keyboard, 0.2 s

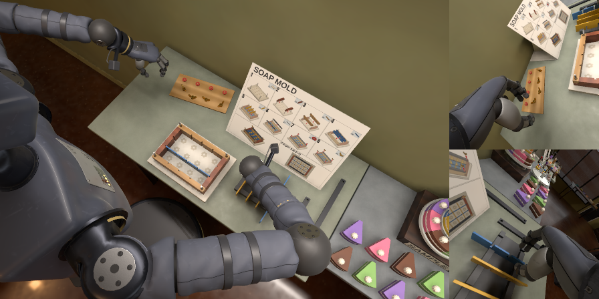R 175 978 214, 0 100 0, 82 0 -57, 32, tips 15 23 124, 24 70 125, 6 70 126, -10 40 66, -22 39 60. L -241 851 634, 0 100 0, -98 0 -20, 37, tips 15 -21 125, 23 -72 126, 6 -73 125, -10 -40 66, -21 -39 60. Base. Camera 1054, 1 93 38, 100 -1 0

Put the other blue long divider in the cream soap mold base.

R> f5 w1 x9 thumb 0 5 0 index 1 -5 0 middle 0 -5 0 L> x1
